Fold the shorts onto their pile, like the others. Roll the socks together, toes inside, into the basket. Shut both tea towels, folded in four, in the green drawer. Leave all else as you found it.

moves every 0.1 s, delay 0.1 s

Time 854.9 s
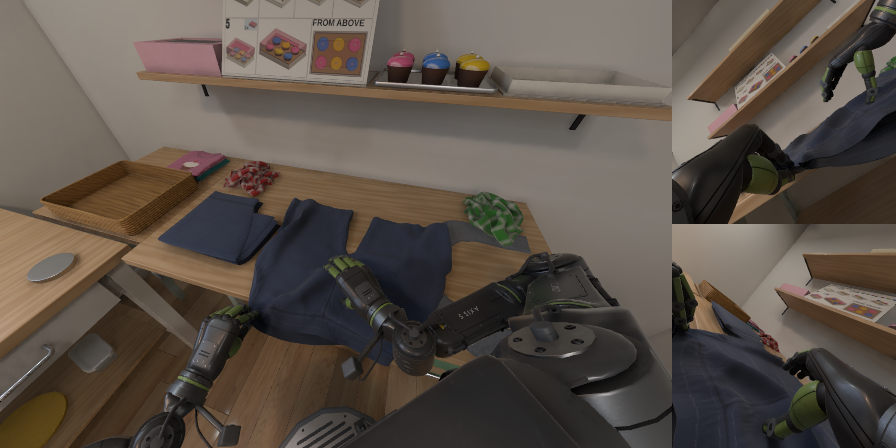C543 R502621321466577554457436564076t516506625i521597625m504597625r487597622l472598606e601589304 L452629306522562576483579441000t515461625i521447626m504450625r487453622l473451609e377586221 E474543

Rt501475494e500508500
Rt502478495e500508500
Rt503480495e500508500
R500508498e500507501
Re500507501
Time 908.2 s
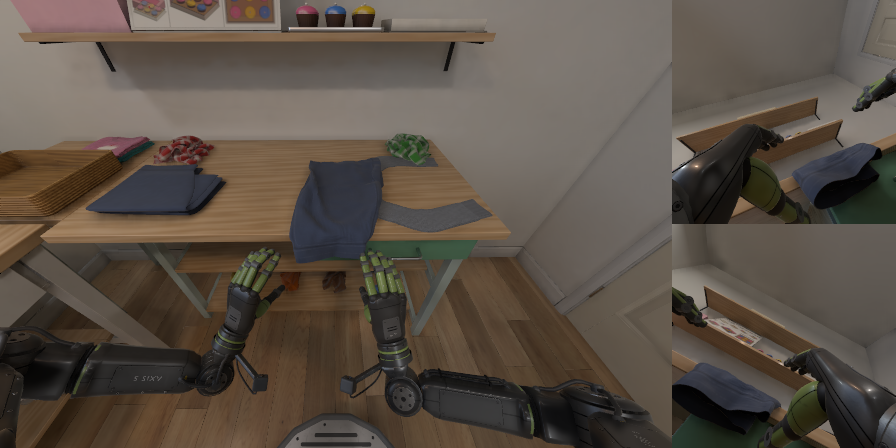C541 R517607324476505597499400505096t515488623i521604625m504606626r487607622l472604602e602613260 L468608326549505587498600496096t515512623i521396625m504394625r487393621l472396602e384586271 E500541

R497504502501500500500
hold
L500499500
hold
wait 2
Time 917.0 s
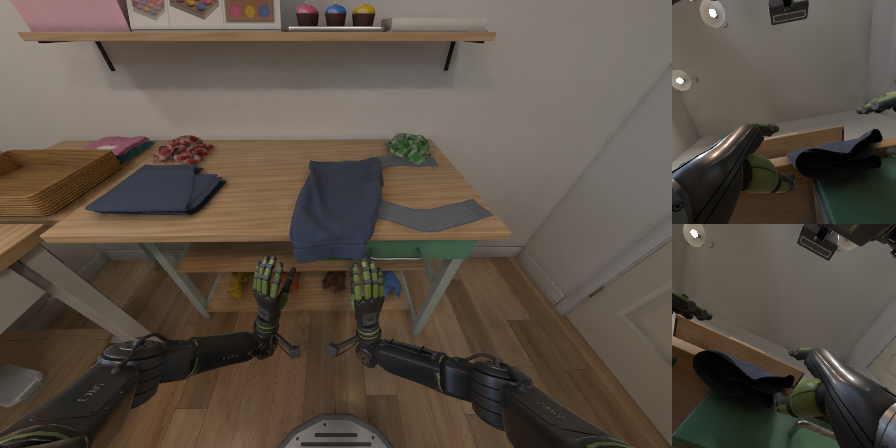C541 R513623338478462590509407464073t515540623i524625614m504632619r485627612l467613596e573622272 L471624339545462581518593533078t515465625i524375614m504369618r485372612l467385595e413612278 E500541

R499499504 L503499504
R499499504 L503499505
R500499504 L503499505
R499499504 L503499504
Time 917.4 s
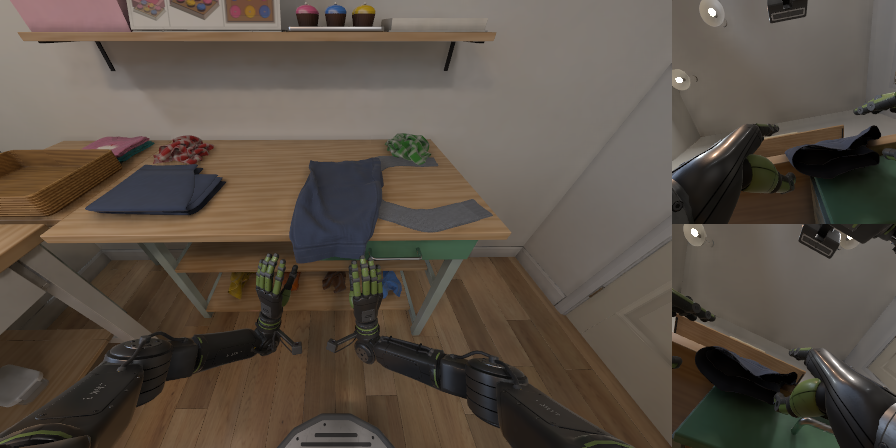C541 R512623341478462590509407464073t515540623i524625614m504632619r485627612l467614596e571621273 L472624342545462581518593533078t515465625i524375614m504369618r485372612l467385595e415612279 E500541

R499499504 L503498504
R499498504 L503499504
R499498504 L503499504
R499499505 L503499504
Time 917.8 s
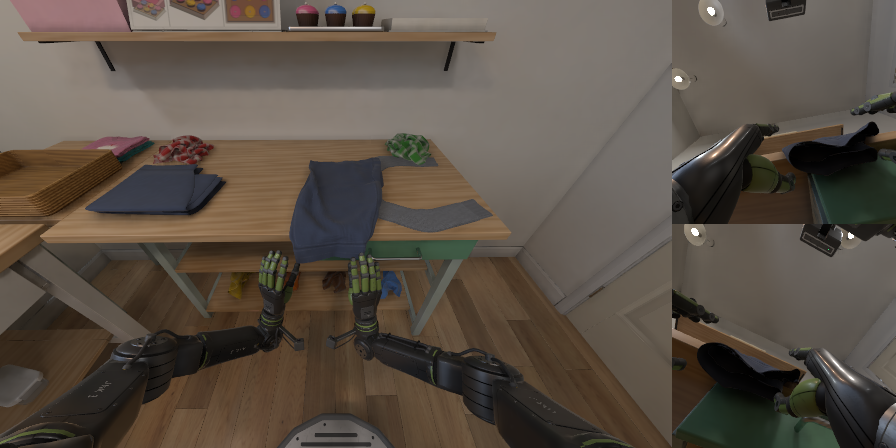C541 R512623343478462590509407463073t515540623i524625614m504632619r485627612l467614596e570621274 L473624344545462581518593533078t515465625i524375614m504369618r485372612l467385595e417612280 E500541

R499500505 L502499505
R499499504 L503499505
R499499504 L503498504500501500500
R499499504 L503498504
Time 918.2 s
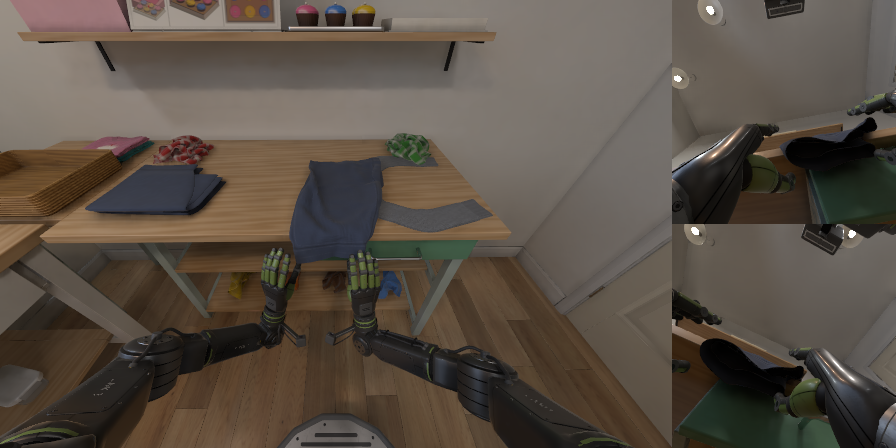C541 R511623345478462590509407463073t515540623i524625614m504632619r485627612l467614595e568621275 L474624346545462581518593533078t515465625i524375614m504369618r485372612l467385595e420613281 E500541

R499499504 L503499504
R500499504 L503499504
R500499504 L503499504
R499498504499499500500 L503499505
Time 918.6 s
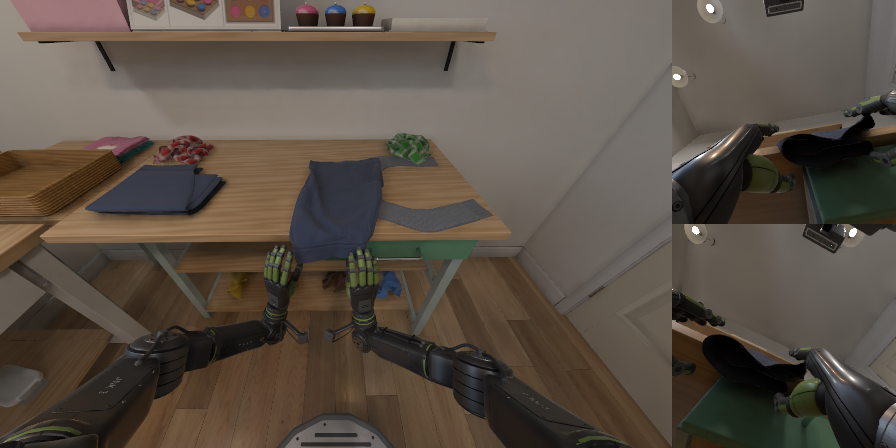C541 R511623347478462590509407463073t515540623i524625614m504632619r485627612l467614595e566621276 L475624348546462581518593533078t515465625i524375614m504369618r485372612l467385595e422613282 E500541

R499499505 L503499505
R499499505500500500500 L503499504
R499499504 L503499504
R499499504 L503499504
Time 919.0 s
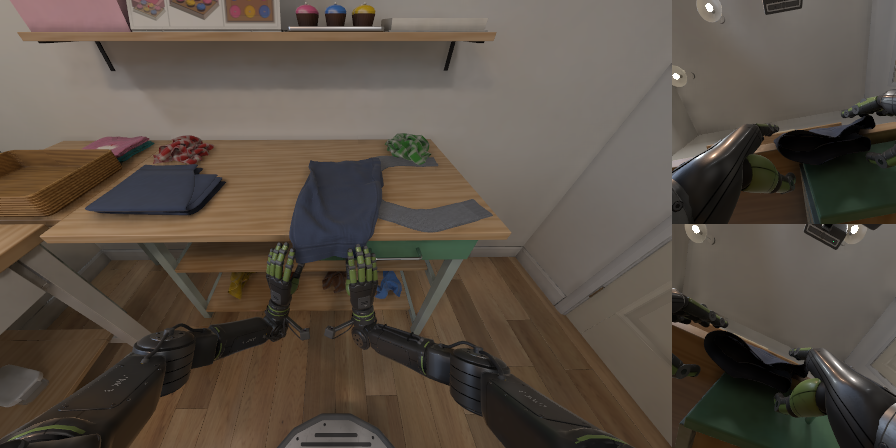C541 R510623350478463590509407464073t515540623i524625614m504632619r485627612l467614595e565620277 L476624350546462581518593533078t515465625i524375614m504369618r485372612l467385595e424613282 E500541

R499499504l500501499 L503499504
R499498504 L502499505
R499499504 L502498504499500500500
R500499502 L502499502
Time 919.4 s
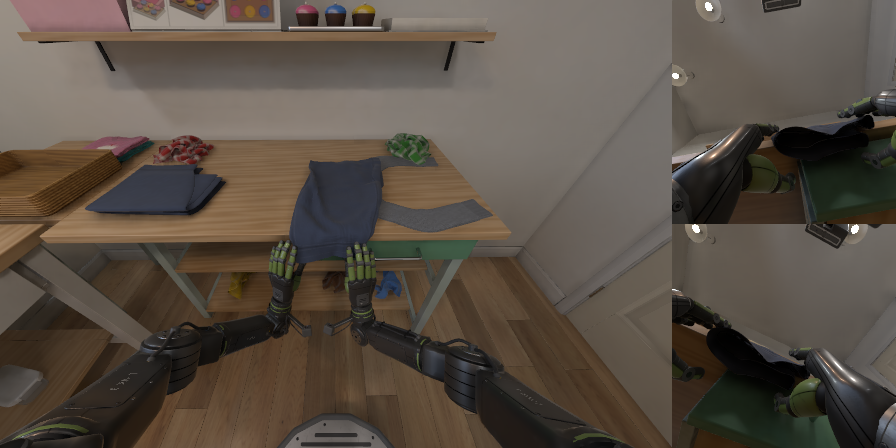C541 R509623352478463590509407464073t515540623i524625614m504632619r485627612l467614596e563620278 L477624353546462581518593533078t515465625i524375614m504369618r485372612l467385595e427613283 E500541

L501499500
hold
hold
hold
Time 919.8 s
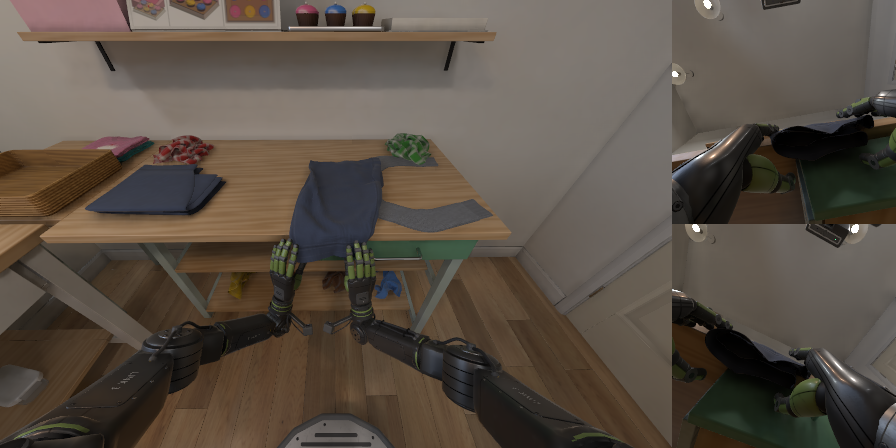C541 R509623352478463590509407464073t515540623i524625614m504632619r485627612l467614596e562620278 L478624353546463581518593532078t515465625i524375614m504369618r485372612l467385595e427613284 E500541

R500499500
R499497501 L501497501
R499496502 L501496503501500501500
R499496502 L501495504
R499495501 L501495503501499500500
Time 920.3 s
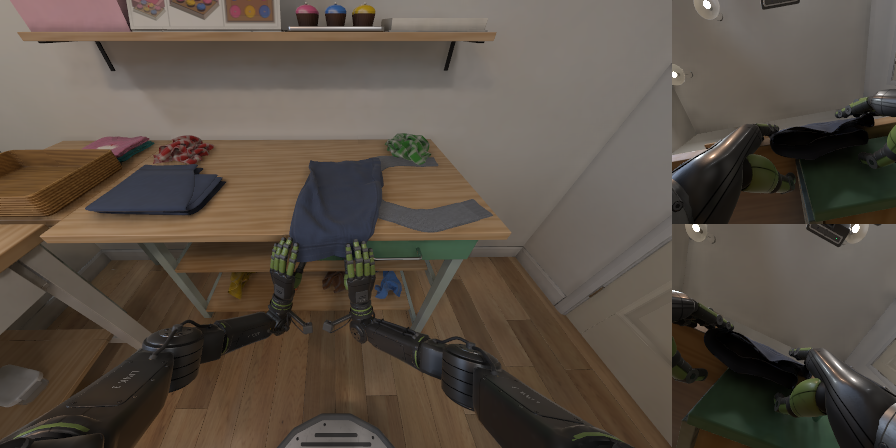C541 R509623353478463590509407464073t515540623i524625614m504632619r485627612l467614595e562619279 L478623354546463581518593533078t515465625i524375614m504368618r485372612l467385595e427613284 E500541

R499494500 L501494501
R500494499 L500493499500500500500r500501501
R500494499 L500493499
R500493499501500499500 L500493499r499502501
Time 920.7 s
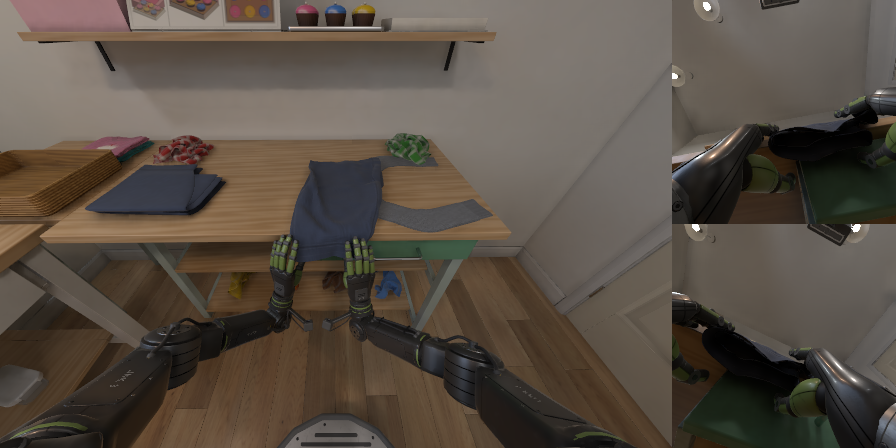C541 R508621354478463590509407464073t515540623i524625614m504632619r485627612l467614595e563619279 L478621355545462581518593533079t515465625i524375614m504368618r485372612l467385595e426612285 E500541

R500493499 L501493500r499502501
R501494499500500500500e505497503 L500493500
R501494499 L500493499
R500493499 L500493499r500499500
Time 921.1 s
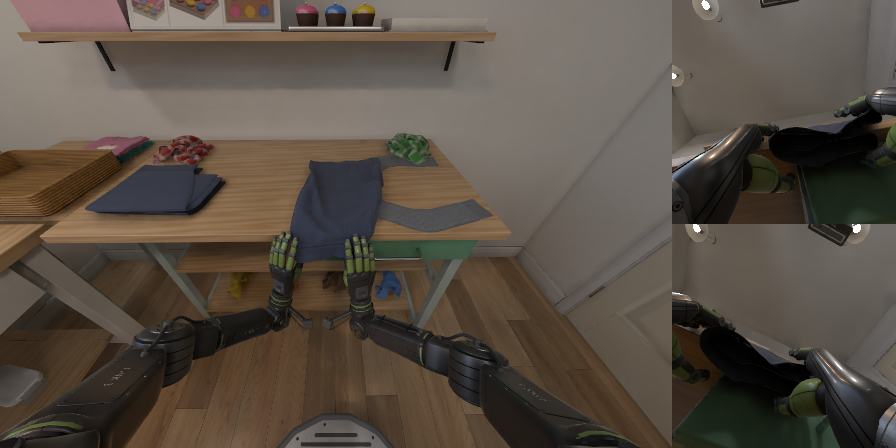C541 R508618353478463590508407464073t515540623i524625614m504632619r485627612l467614595e565618280 L478619355545463581518593533079t515465625i524375614m504368618r485374613l467385595e424611285 E500541

R500493499 L501493499
R500494500 L500493499
R501495498 L500495498
R501497496 L501497495
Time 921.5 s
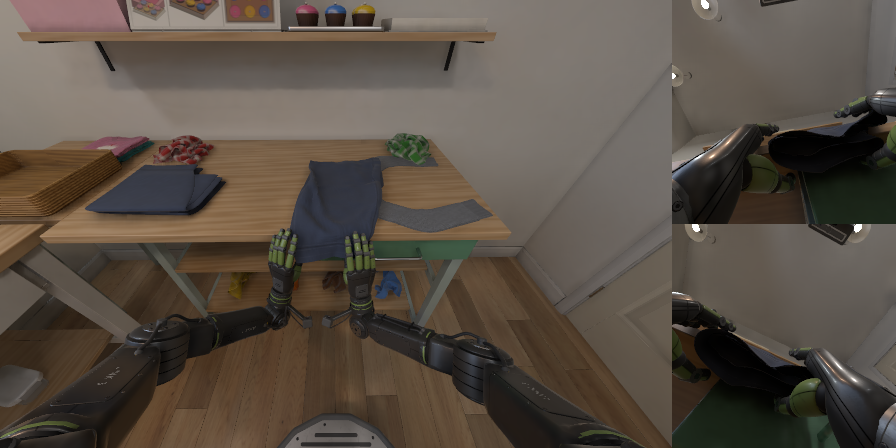C541 R508616353478463590508407464073t515540623i524625614m504632619r485627612l467614595e567618280 L478616355545463581518593533078t515465625i524375614m504368618r485372613l467385595e421609285 E500541

R502498495 L501498493
R501498495 L501498493
R501498495 L500498494
R501498494 L501498494
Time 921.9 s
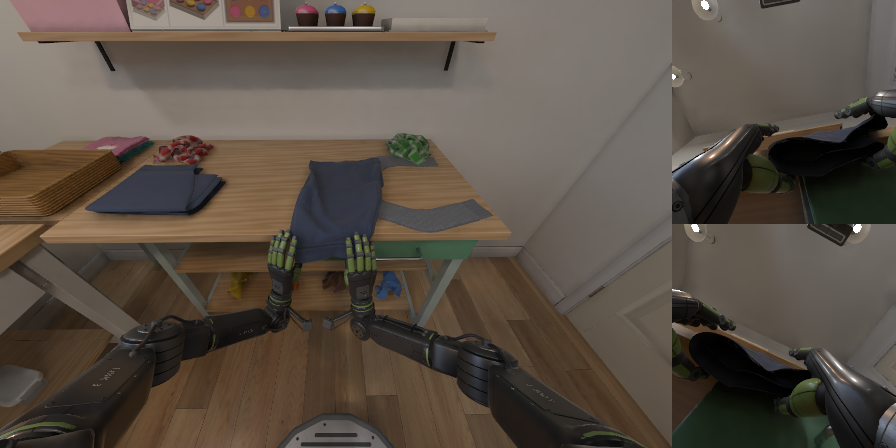C541 R509616352478463590509407464073t515540623i524625614m504632619r485627612l467614595e569618279 L478616353545463581518593533079t515465625i524375614m504368618r485372613l467385595e420609285 E500541

R501498494 L501498493
R501499495 L501498493
R501499495 L500499494
R501498494 L501498494
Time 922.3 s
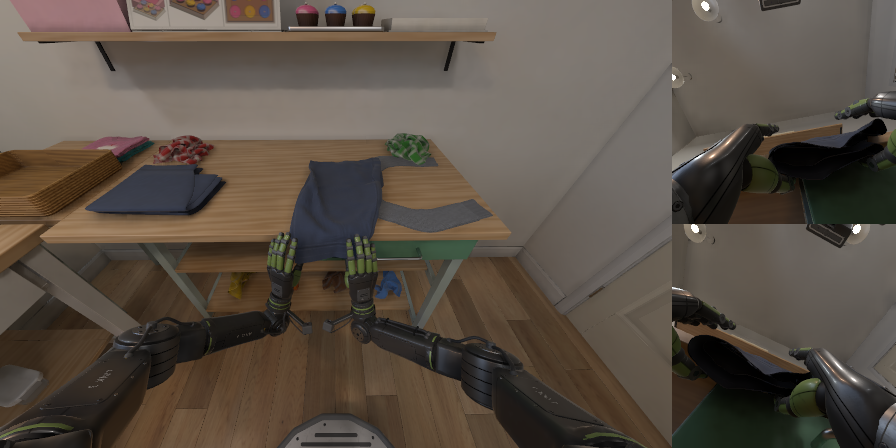C541 R509615350478463590509407464073t515540623i524625614m504632619r485627612l467614595e570618278 L479615350545463581518593533079t515465625i524375614m504368618r485372613l467385595e418609284 E500541

R501498494 L501498493
R501498495 L501498493
R502498495 L501498494
R502497495499500500500 L500497494499500500500
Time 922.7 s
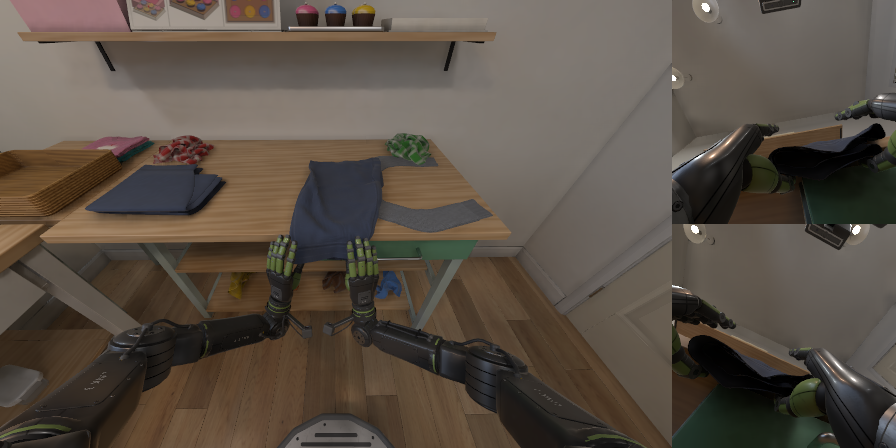C541 R509615348478463590508407464073t515540623i524625614m504632619r485627612l467614595e572619277 L479615348545463581518593533079t515465625i524375614m504368618r485372613l467385595e416609283 E500541

R501496495 L500496494498500501500
R501495495499500500500 L500496494
R501496495498500499500 L501496494499500501500
R502496495 L501496494499500501500
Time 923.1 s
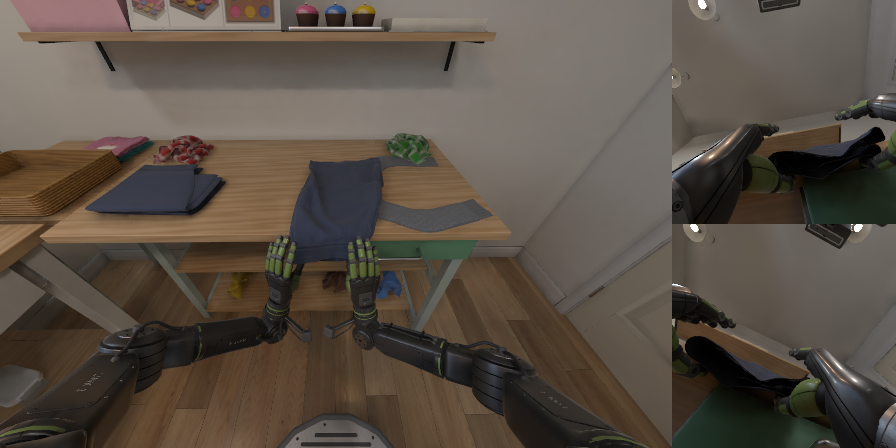C541 R510614346478465591508406466073t515540623i524625614m504632619r485627612l467614595e575619276 L479614346546465582517594531079t515465625i524375614m504368618r485372613l467385595e413608282 E500541

R501496494499500500500 L501496494499500501500
R501496495499500500500 L501496494499500501500
R501496495498500500500e507497500 L500496494498500501500
R501496495 L500496494
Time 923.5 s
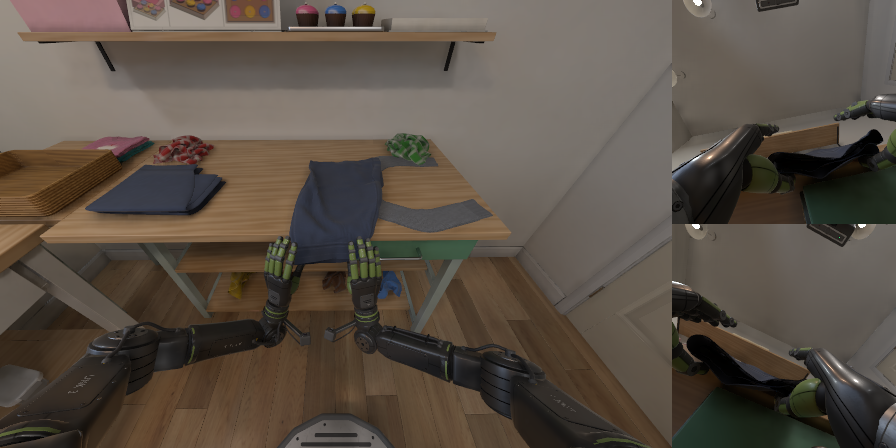C541 R510613344478467592507405468073t515540623i524625614m504632619r485627612l467614595e578619275 L479613343546467583515594529079t515465625i524375614m504368618r485372613l467385595e410607281 E500541

R501496495499500499500 L501496494499501501500
R501496495498500499500 L501496495498500501500
R501494495497500499500 L501494496497500501500
R501494496496500499500 L501493496497500502500
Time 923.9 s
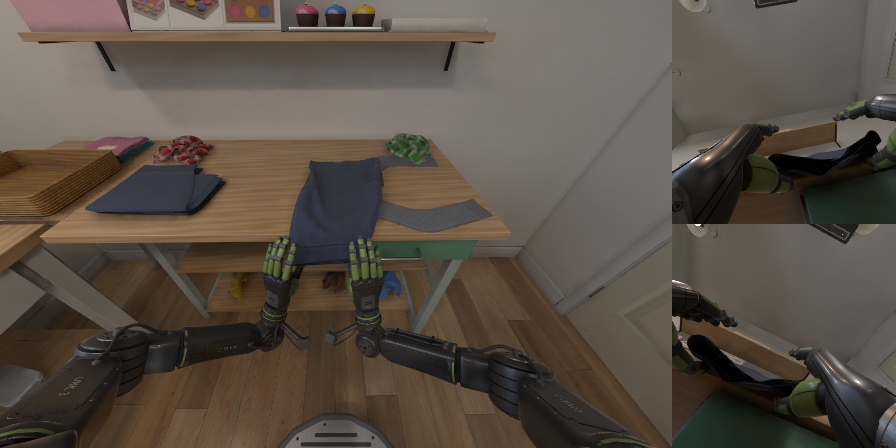C541 R510611342477471593507404471074t515540623i524625614m504632619r485627612l467614595e581618274 L479612341546470584514596526079t515465625i524375614m504368618r485372613l467385595e408606280 E500541

R502494496496500499500 L500493496497500502500
R501494496497500499500 L500494496497500502500
R501494496497500500500 L501494496497500502500
R501494496496500500500 L501493496497500502500
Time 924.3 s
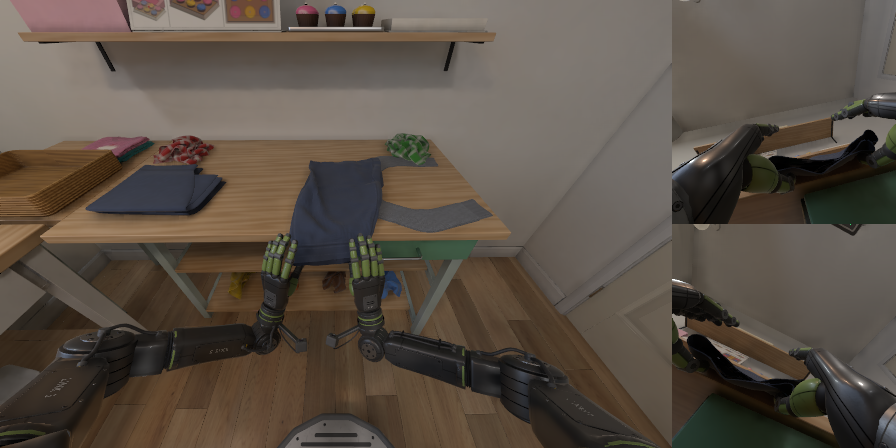C541 R511609341477476594505403477074t515540623i524625614m504632619r485627612l467614595e585617273 L479610340547476585511597521079t515465625i524375614m504368618r485372613l467385595e404604279 E500541

R501494496496500499500 L501493495497500502500
R501494496497500499500 L500494495497500502500
R501493496497500499500 L501494496496500502500
R501493497496500499500 L501493498496500502500
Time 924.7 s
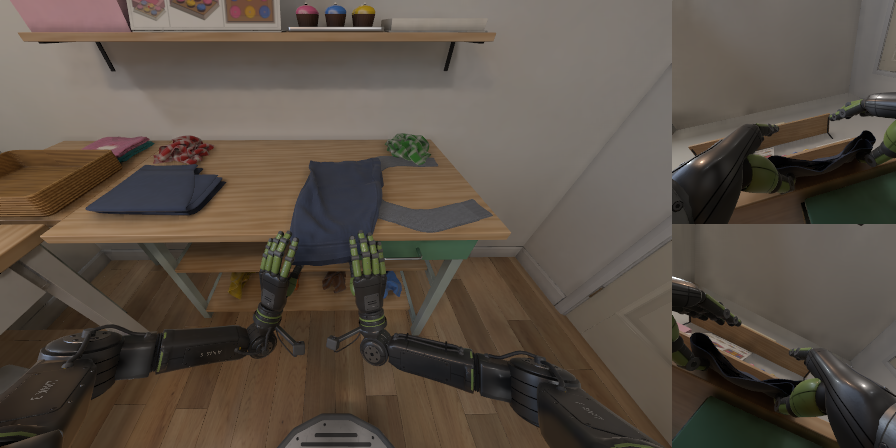C541 R511607340477482596504402482074t515540623i524625614m504632619r485627612l467614595e588616272 L480607339548482586508598516079t515465625i524375614m504368618r485372613l467385595e400602278 E500541

R501493498495500499500 L501492498496500502500
R500492499495500499500 L500492498496500503500
R500492499495500499500 L500492498496500503500
R501493498495500499500 L500492498495500502500
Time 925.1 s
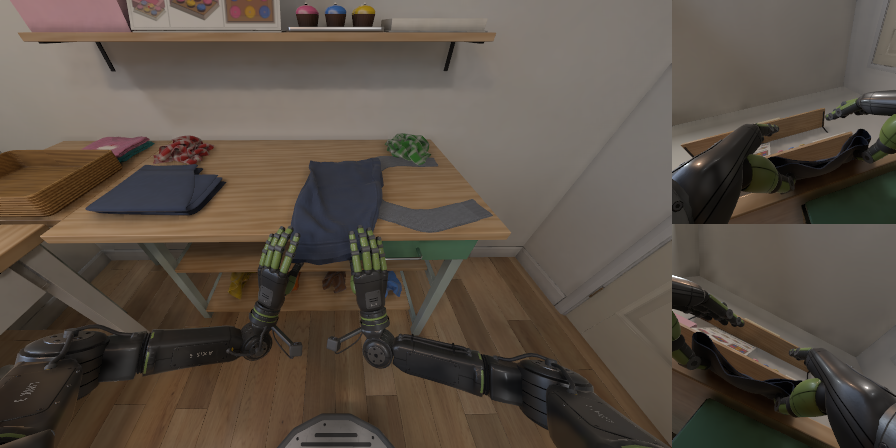C541 R511605339476491597502400491074t515540623i524625614m504632619r485627612l467614595e592615270 L480605338548491587504600509079t515465625i524375614m504368618r485372613l467385595e395598276 E500541

R501493498495500499500 L501492498495500502500e492491500
R500492498495500499500 L501493499496500503500
R500492499495500499500 L501493499496501503500
R500494499497500499500 L500494499497500502500
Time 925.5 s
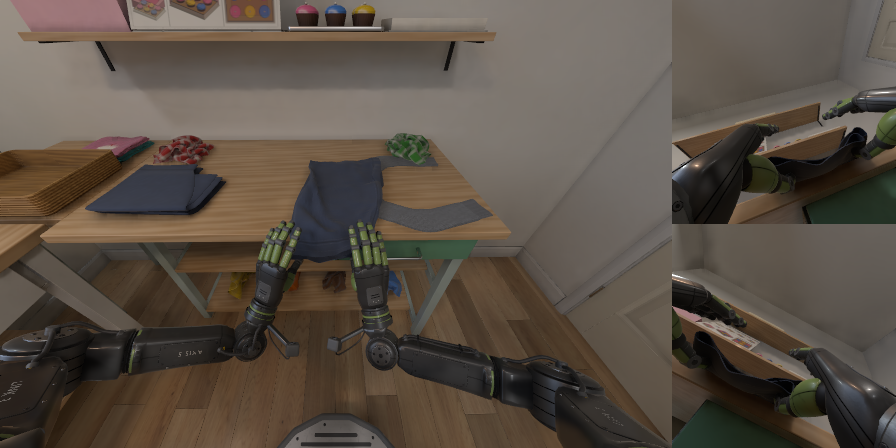C541 R511602339476498597501400498074t515540623i524625614m504632619r485627612l467614595e594615269 L480602338549497587500600503079t515465625i524375614m504368618r485372613l467385595e393595276 E500541

hold
hold
R501499499
hold
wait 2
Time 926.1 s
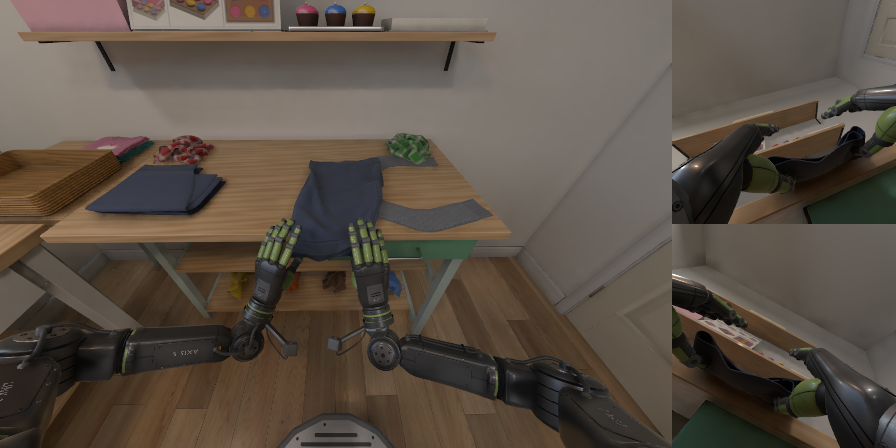C541 R511601339476500597500400500074t515540623i524625614m504632619r485627612l467614595e595614269 L480601338549500587499600501079t515465625i524375614m504368618r485372613l467385595e391594275 E500541

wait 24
Li499505503m500506503r501505503l501503503
Li498511506m500514506r502513507l503504503
Li499513507m500514506r501513507l501506505
Li500513506m499515505r499514506l497512507
Li502514505m498515504r496515505l496512507
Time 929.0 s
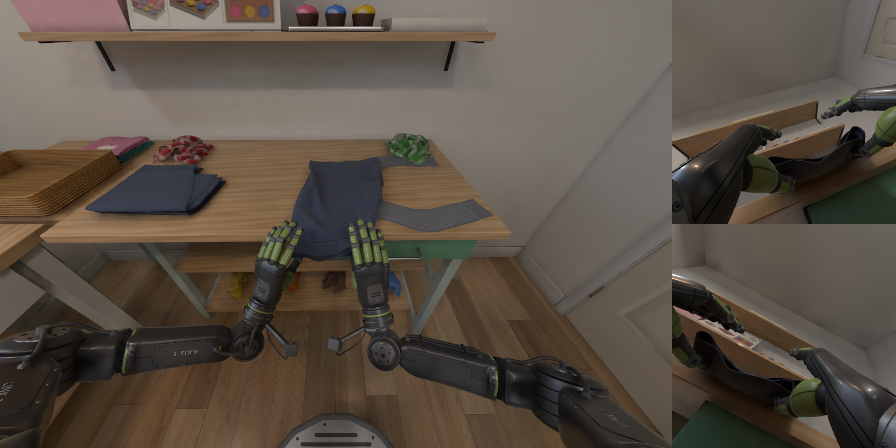C541 R511601339476500597500400500074t515540623i524625614m504632619r485627612l467614595e595614269 L480601338549500587499600501066t515465625i522388622m504381624r486384619l469390598e391594275 E500541

Lt500498500i503514505m498515503r496515504l496513506
Lt500496499i502515503m499515502r498515503l497513505
Lt501495498i500515502m500515501r501515502l498513504
Lt501496499i499515502m501515500r502515501l499513503
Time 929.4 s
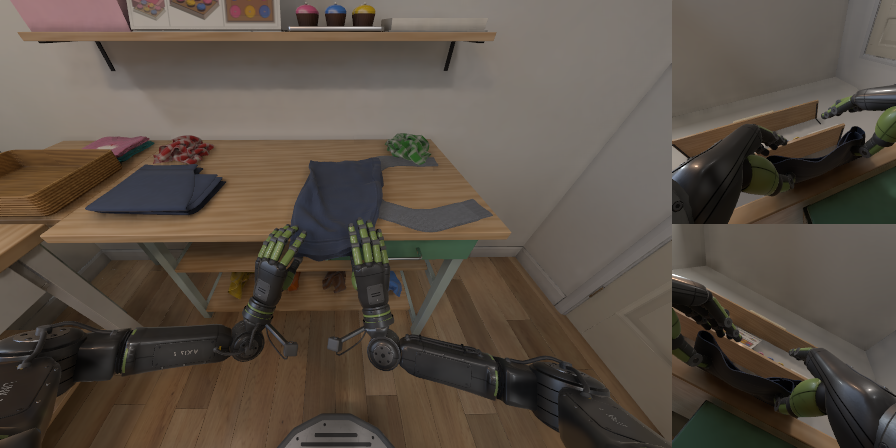C541 R511601339476500597500400500074t515540623i524625614m504632619r485627612l467614595e595614269 L480601338549500587499600501041t515462625i525410628m502403628r482405625l463409608e392594275 E500541

Lt500498500i498515501m501515500r502514500l501513502
Li498515500m501514499r502514499l502512501
Lt499500501i498515499m500513499r502514498l504512500
Lt500501500m500512498r502514498l505511500
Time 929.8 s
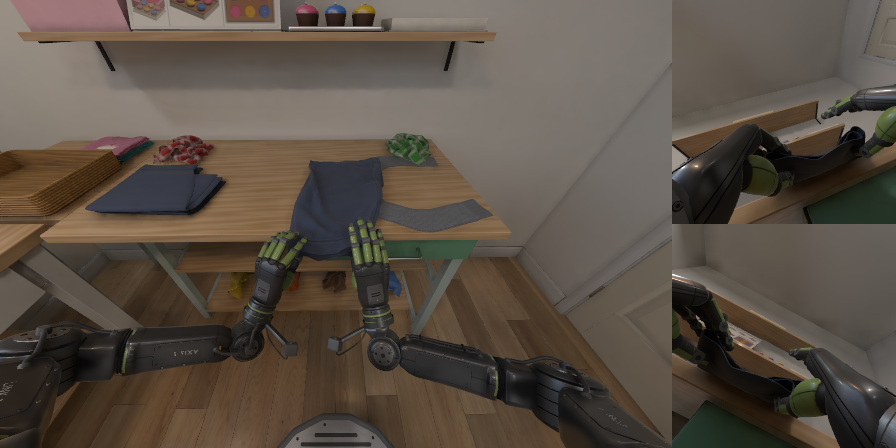C541 R511601339476500597500400500074t515540623i524625614m504632619r485627612l467614595e595614269 L480601338549500587499600501021t515460624i522428629m503420628r484422625l464424610e391594275 E500541

Ri498489507m500490505r502488506l503495504 Li500503499m501511498r502514497l505511499
Ri498487507m500486507r502487507l503493506 Lm501511498r502513496l505511498
Ri499487507m500486506r500486506l500489507 Lm501510498r501512496l505511497
Ri501486506m499485505r498486505l496488507 Li501495501m500510498r501510497l504509498
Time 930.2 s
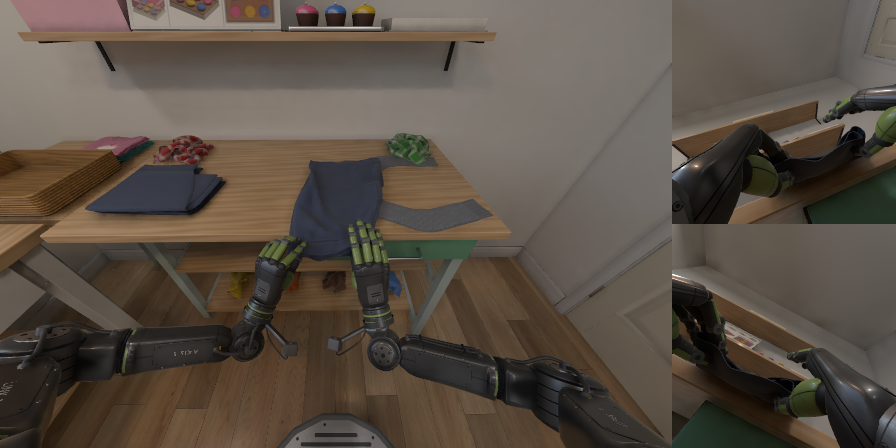C541 R511601339476500597500400500064t515540623i522614621m504623623r486618617l469610599e595614269 L480601338549500587499600501009t515461624i521440628m504435626r487440622l471439609e391594275 E500541

Ri503486505m498485504r495485504l496488506 Lm500510497
Rt500501500i502486504m498485503r497485503l497487505 Li500496500m500509497
Rt501502499i501485503m499485502r499485502l498487504 Li499500500
Rt500502499i499485502m500485501r501486501l499487503 Li499504499
